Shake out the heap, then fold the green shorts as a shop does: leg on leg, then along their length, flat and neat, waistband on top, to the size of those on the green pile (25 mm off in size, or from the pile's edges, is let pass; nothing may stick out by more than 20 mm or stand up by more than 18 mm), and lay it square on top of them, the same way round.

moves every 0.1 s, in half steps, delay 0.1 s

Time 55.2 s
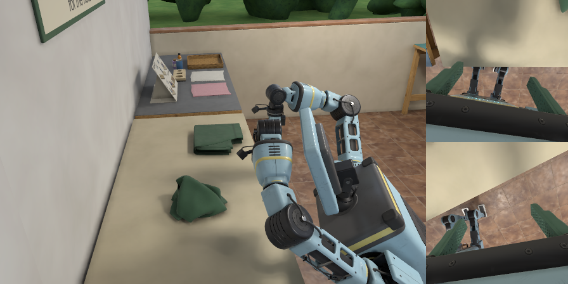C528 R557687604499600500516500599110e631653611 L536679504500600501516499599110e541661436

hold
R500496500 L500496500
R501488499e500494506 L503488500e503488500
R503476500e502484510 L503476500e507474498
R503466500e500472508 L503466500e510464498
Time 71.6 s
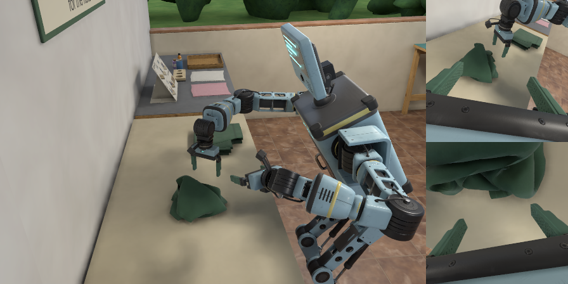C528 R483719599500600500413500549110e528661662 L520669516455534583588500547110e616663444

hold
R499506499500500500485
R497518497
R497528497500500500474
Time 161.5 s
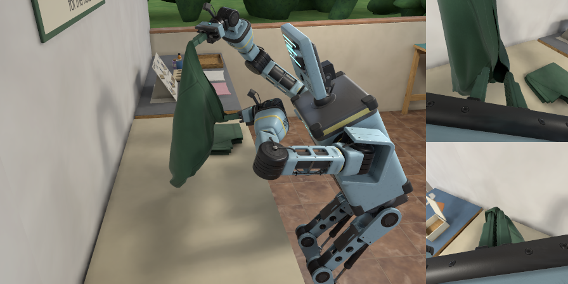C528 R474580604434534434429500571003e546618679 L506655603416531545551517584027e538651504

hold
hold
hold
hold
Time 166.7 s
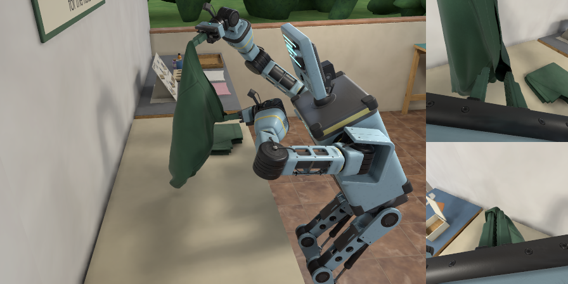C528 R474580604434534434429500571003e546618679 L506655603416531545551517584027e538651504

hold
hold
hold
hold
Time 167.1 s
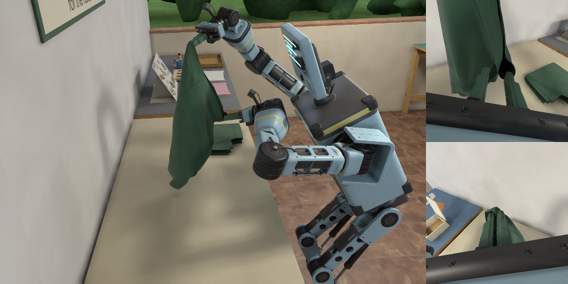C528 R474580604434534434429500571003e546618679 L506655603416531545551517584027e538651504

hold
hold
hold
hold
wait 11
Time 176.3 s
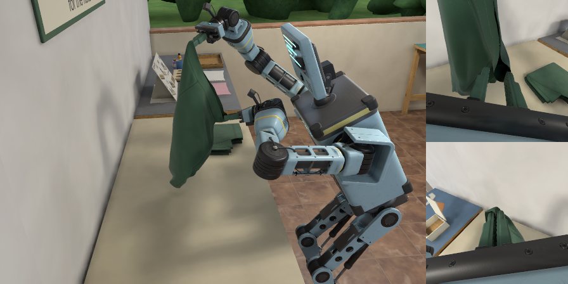C528 R474580604434534434429500571003e546618679 L506655603416531545551517584027e538651504

hold
hold
hold
hold
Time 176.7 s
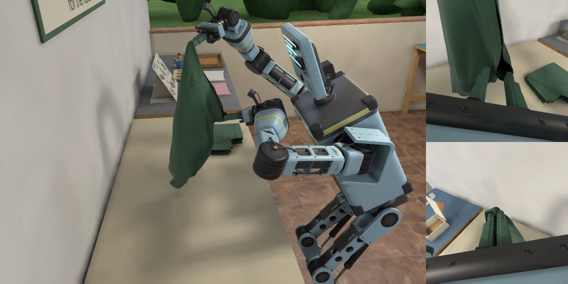C528 R474580604434534434429500571003e546618679 L506655603416531545551517584027e538651504

hold
hold
hold
hold
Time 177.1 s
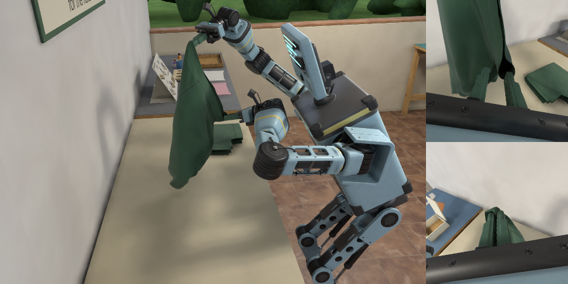C528 R474580604434534434429500571003e546618679 L506655603416531545551517584027e538651504

hold
hold
hold
hold
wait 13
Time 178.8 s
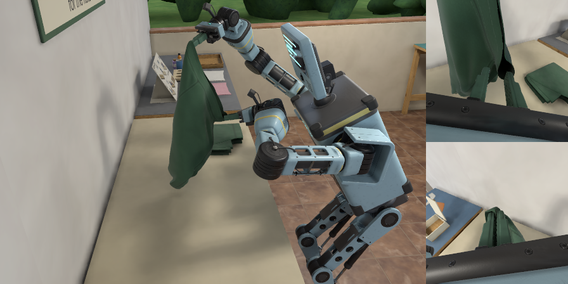C528 R474580604434534434429500571003e546618679 L506655603416531545551517584027e538651504

hold
hold
hold
hold
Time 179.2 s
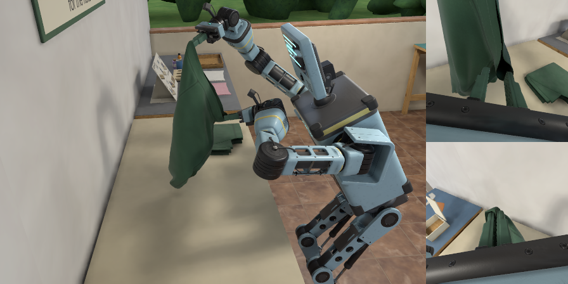C528 R474580604434534434429500571003e546618679 L506655603416531545551517584027e538651504

hold
hold
hold
hold
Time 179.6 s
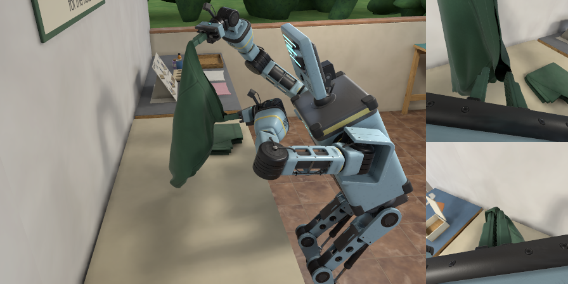C528 R474580604434534434429500571003e546618679 L506655603416531545551517584027e538651504

hold
hold
hold
hold
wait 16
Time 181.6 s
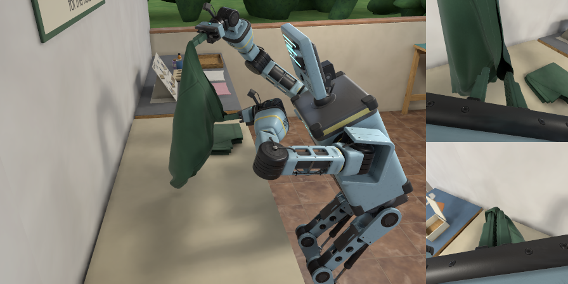C528 R474580604434534434429500571003e546618679 L506655603416531545551517584027e538651504

hold
hold
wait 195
L497502500
L493504502
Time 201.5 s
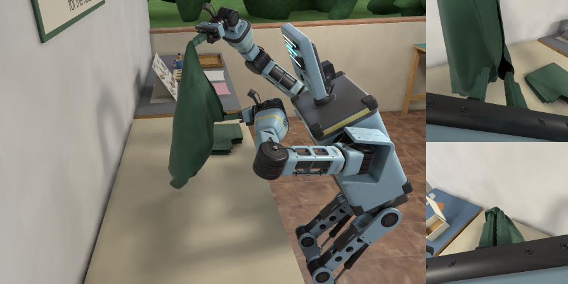C528 R474580604434534434429500571003e546618679 L506655603416531545551517584027e538651504

L485506508
L478510512
L474512514
L475510515
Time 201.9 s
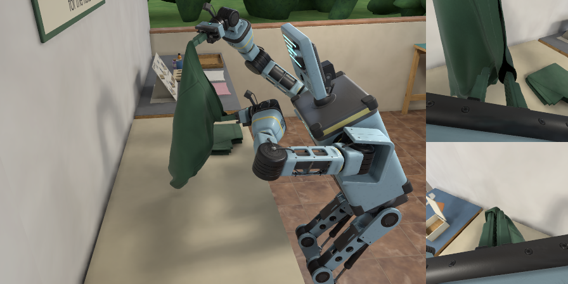C528 R474580604434534434429500571003e546618679 L502657605416531545551517584027e537652505

L486504509
hold
hold
hold
L500500500
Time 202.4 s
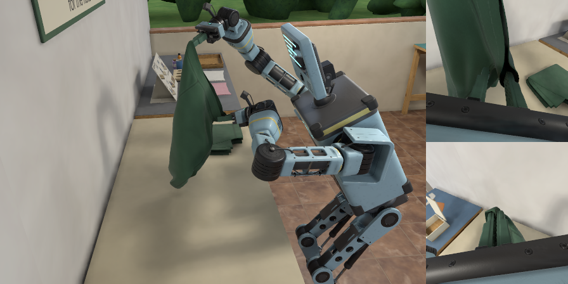C528 R474580604434534434429500571003e546618679 L500658607416531545551517584027e537654507

hold
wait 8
L497502503500500500493
L493504507500500500486
L492506509
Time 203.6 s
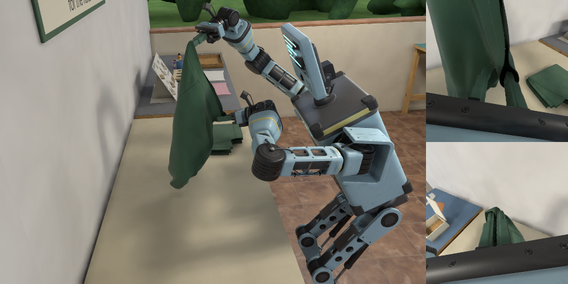C528 R474580604434534434429500571003e546618679 L499658607416531545551517584026e537654507

L493506507500500500487
L496504507
L497502506
L499502504
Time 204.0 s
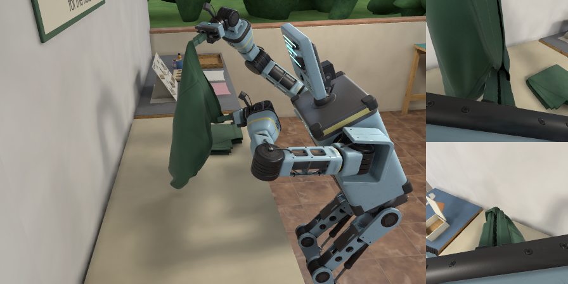C528 R474580604434534434429500571003e546618679 L498659609416531545551517584002e536655508

hold
hold
hold
hold
R502510510499502501500 L494478480493500502500e508472483
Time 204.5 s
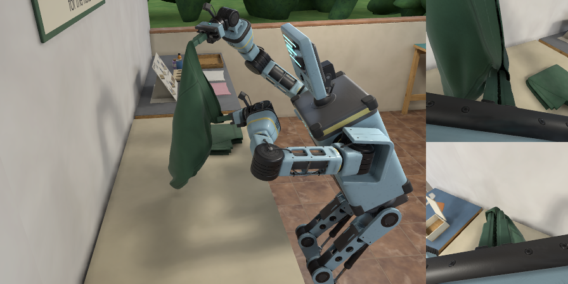C528 R474580604434534434429500571003e546618679 L498659609416531545551517584002e536655509

R502520521499504501500 L489456462485500505500
R502524527500504500500 L487448458482500505500
R501524525500504500500 L486448457483500506500
R501526525500504500500 L484446455483500506500
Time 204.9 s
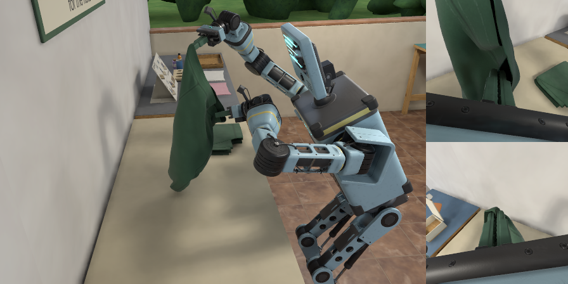C528 R475584608432534435431500572003e546621684 L495650602415533541551527582002e539648504

R502524524500504500500 L487448458482500508500
R501524525 L487448458482500508500
R501524525500504500500 L486448457483500506500e525462471
R501524525 L486448457483500506500
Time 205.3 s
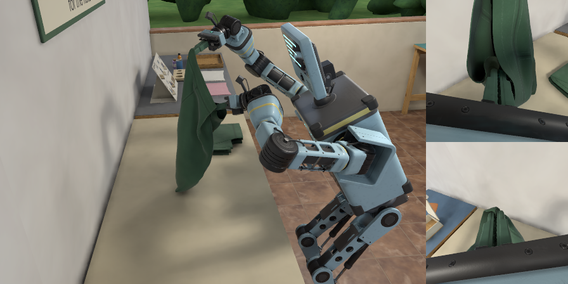C528 R475590614430534437433500574003e547625691 L492639592414534537549540577002e543640497

R502524524500504500500 L486448457483500506500
R502524524500504500500 L487446458482500505500
R502524524500504500500 L487448458480500506500
R501524525500504500500 L486448457482502508500
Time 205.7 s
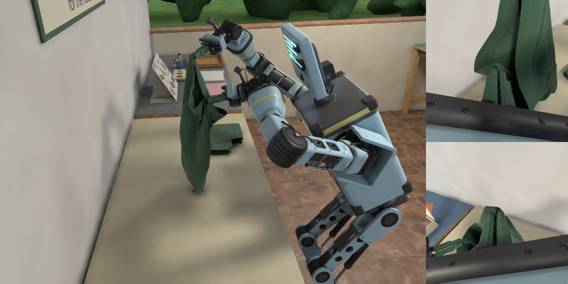C528 R475595619428534439435500576003e548629696 L489627583412535533547552571002e548633492

R501526523500504500500 L486448457483502506500
R504532504500504500500e511512521 L485452467482500505500
R509540487500506500500 L482454478480498503500
R514544480500506500500 L480456484479498502500e512464517
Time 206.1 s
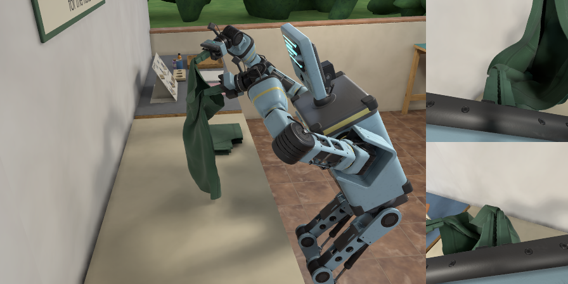C528 R476602622426534442438500578003e550633702 L486617574411536529546564562002e552629489

R512544481500506500500 L481454482479498502500
R511546480500506500500 L481454482479500502500
R512544478500506500500 L480456481479500502500
R512544478500506500500 L480456481477500504500
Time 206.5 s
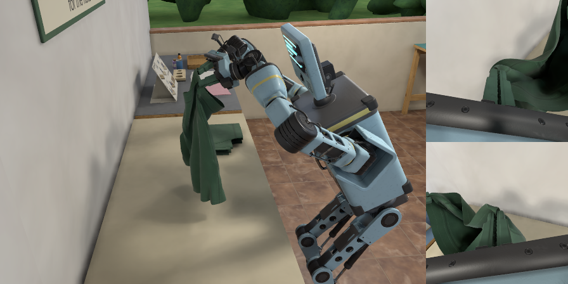C528 R478612617424534445442500581003e551636704 L481607570411539523545573551002e554622493

R514544480500506500500 L480456481479498505500
R514544480500506500500e499506501 L481454482480498503500
R514544480500506500500e499506501 L481454482479500502500
R514544480500506500500e496508499 L481452482479500502500e495488531
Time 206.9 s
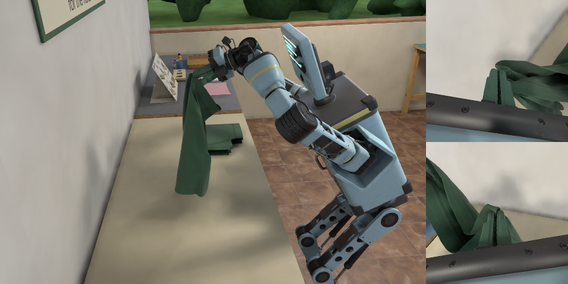C528 R481622613421534449446500584003e550638705 L477597566410541516543581539002e555616498

R512544478500506500500 L481458482480498503500
R510540471500506500500 L484474491484500502500
R513532466 L492488500487500502500
R514528464500504500500 L496494504490500502500
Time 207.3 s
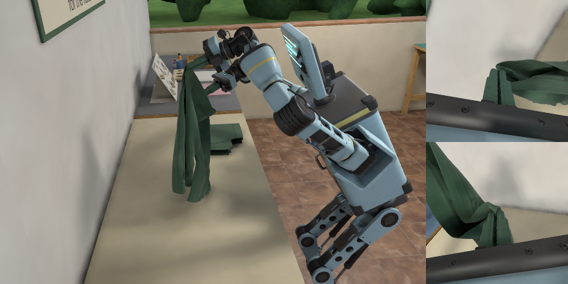C528 R484631607419534452449500586003e548640703 L473590564410542510543586527002e555613505

R514528464500506500500 L495496506492500500500
R513530463500506500500 L493496507492502500500
R512528464500506500500e482496469 L493496504492502500500
R513528463500506500500e483492468 L493496504490500502500
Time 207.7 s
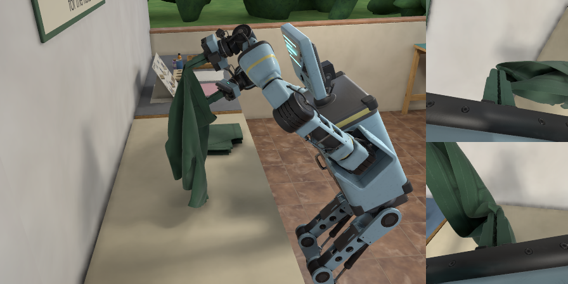C528 R487637599417534455453500588003e544641697 L472589565410542508543588521002e555612508

R516528463500504500500 L495496506490500502500e493502516
R514528464500504500500 L495494506492500500500e492506517
R513530463500506500500 L493496504492500500500e492504517
R513530463500506500500 L495496506490502502500
